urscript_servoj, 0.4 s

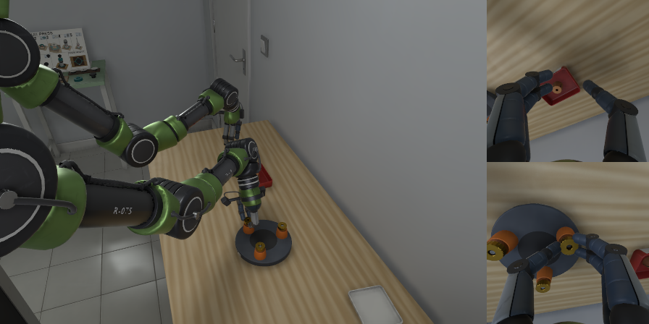R joints -39 40 44 -23 -105 -47, 550 122 67, 2 14 -99, 9 99 14, 15, tips 0 -17 144, 12 15 145, -12 16 145. L joints 19 29 74 -17 -66 -154, 664 448 149, 0 0 -100, 73 68 0, 45, tips 0 32 145, 12 -31 146, -12 -31 147. Torso joints 751. Base. Camera 204 -535 817, 37 73 -58, 89 -46 -2
servoj([-0.6825, 0.6906, 0.7596, -0.4088, -1.8322, -0.8209]) # right
rq_move(224) # right
set_thumb([0.000, -0.017, 0.144]) # right
set_index([0.012, 0.015, 0.145]) # right
set_middle([-0.012, 0.016, 0.145]) # right
servoj([0.3253, 0.5069, 1.2927, -0.2905, -1.1569, -2.6916]) # left
rq_move(163) # left
set_thumb([0.000, 0.032, 0.145]) # left
set_index([0.012, -0.031, 0.146]) # left
set_middle([-0.012, -0.031, 0.147]) # left
set_torso([0.751])
set_base([0.000, 0.000, 0.0000])

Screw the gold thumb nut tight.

servoj([-0.6216, 0.7599, 0.6344, 0.1276, -1.9370, 0.2428]) # right
rq_move(254) # right
set_thumb([0.000, 0.009, 0.131]) # right
set_index([0.012, -0.005, 0.136]) # right
set_middle([-0.012, -0.003, 0.137]) # right
servoj([0.3253, 0.5081, 1.2905, -0.2903, -1.1563, -2.6915]) # left
set_thumb([0.000, 0.031, 0.145]) # left
set_index([0.012, -0.030, 0.146]) # left
set_base([0.000, 0.000, -0.0001])
